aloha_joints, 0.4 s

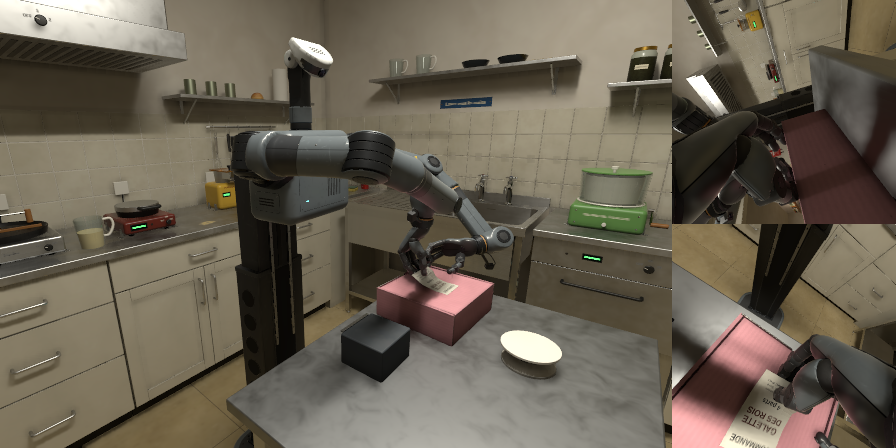R joints 94 16 -97 85 -76 65 93, 377 123 111, 49 -9 -87, -85 18 -50, 5, tips 16 36 123, 24 57 124, 6 58 124, -13 54 121. L joints 52 65 -95 66 -26 106 -35, 396 236 94, -14 -92 -36, 99 -10 -14, 57, tips 14 -12 123, 27 -85 125, 6 -85 124, -16 -85 121. Torso joints 770. Base. Camera 727 -779 512, -56 78 -26, 81 58 -1
[0.905, 1.136, -1.661, 1.155, -0.455, 1.850, -0.615, 0.59, 0.014, -0.012, 0.123, 0.027, -0.085, 0.125, 0.006, -0.085, 0.124, -0.016, -0.085, 0.121, 1.633, 0.285, -1.689, 1.483, -1.333, 1.138, 1.628, 0.06, 0.016, 0.036, 0.123, 0.024, 0.057, 0.124, 0.006, 0.058, 0.124, -0.013, 0.054, 0.121, 0.770, 0.000, 0.000, 0.000]

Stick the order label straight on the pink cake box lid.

[0.904, 1.130, -1.663, 1.146, -0.457, 1.849, -0.617, 0.62, 0.017, -0.010, 0.123, 0.027, -0.084, 0.125, 0.006, -0.084, 0.124, -0.016, -0.085, 0.121, 1.492, 0.271, -1.620, 1.266, -1.105, 1.315, 1.298, 0.25, 0.017, 0.026, 0.123, 0.025, 0.067, 0.124, 0.006, 0.072, 0.124, -0.015, 0.067, 0.121, 0.770, 0.000, 0.000, 0.000]
